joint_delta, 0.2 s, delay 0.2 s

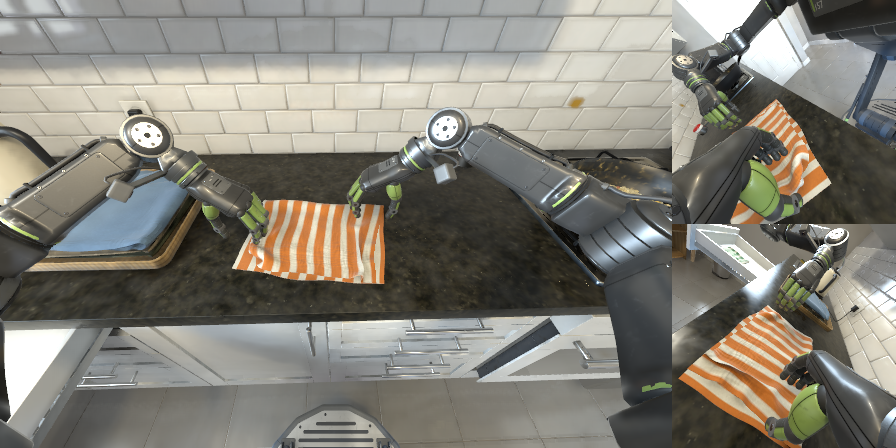R joints 84 37 -74 87 107 -71 -37, 509 -86 985, 1 2 -100, 10 99 2, 55, tips 15 11 124, 21 82 125, 4 82 125, -13 82 122, -28 85 110. L joints 74 53 -61 95 115 -87 -58, 441 200 984, 0 -2 -100, 18 98 -2, 56, tips 15 -11 124, 21 -82 125, 4 -82 125, -12 -82 122, -27 -84 110. Torso joints 383. Base. Head 0 45. Camera 105 1 1354, 71 0 -71, 0 -100 0

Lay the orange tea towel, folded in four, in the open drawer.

R509394495368488497463499t500500500i499500500m500501500r500500500l500500500 L507465475557467564598499t500500500i500500500m500500500r500500500l500500500 T501 B500500500 E500500
